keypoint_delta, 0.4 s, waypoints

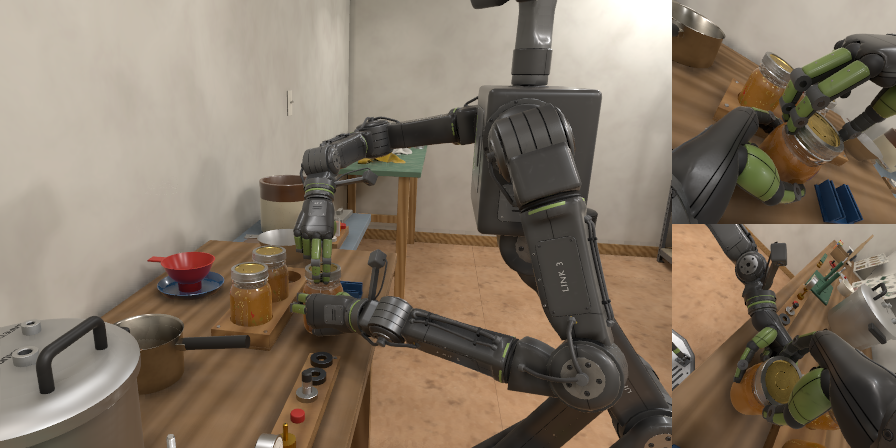R -21 371 972, 0 100 0, -8 0 -100, 65, tips 15 7 124, 24 87 125, 6 88 125, -10 43 56, -22 42 51. L -20 434 965, -5 31 95, 100 -1 6, 72, tips 15 -6 124, 23 -93 126, 6 -93 125, -10 -43 56, -22 -42 51. Base. Camera 500, 0 27 96, 100 -1 0

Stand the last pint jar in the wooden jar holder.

R501500500538500470460500532t502535493i499482499m499481496r500500500l500500500 L501500500483501500511500500t501476498i500511501m501512499r500500500l500500500 B499500500
